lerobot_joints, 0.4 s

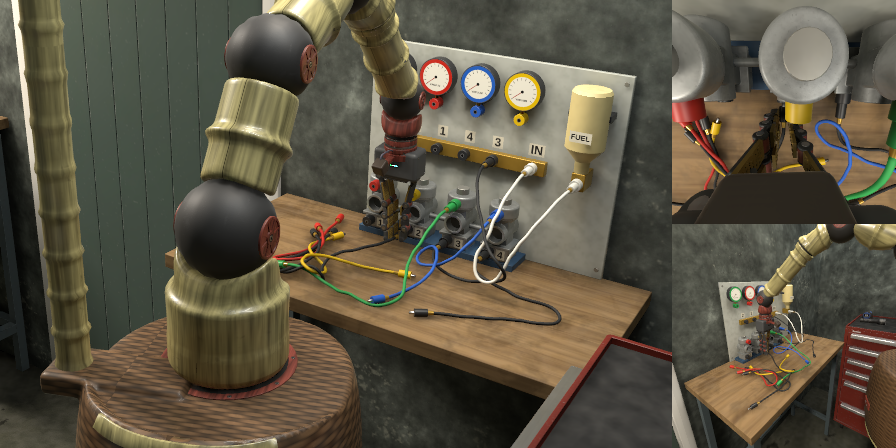R joints 13 32 27 74 0 43 6, 692 -152 47, 5 -2 -100, -33 -95 0, 13. Torso joints 241. Base. Camera -915 -298 746, 91 15 -39, 18 -98 3
{"j1.pos": 12.9, "j2.pos": 31.7, "j3.pos": 27.2, "j4.pos": 74.5, "j5.pos": -0.4, "j6.pos": 43.4, "j7.pos": 6.3, "grip.pos": 10, "t1.pos": 240.9, "forward.pos": 0.0, "left.pos": 0.0, "turn_left.pos": 0.0}

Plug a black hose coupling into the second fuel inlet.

{"j1.pos": 13.0, "j2.pos": 32.8, "j3.pos": 26.6, "j4.pos": 72.6, "j5.pos": -1.0, "j6.pos": 42.2, "j7.pos": 6.7, "grip.pos": 0, "t1.pos": 241.0, "forward.pos": 0.0, "left.pos": 0.0, "turn_left.pos": 0.0}
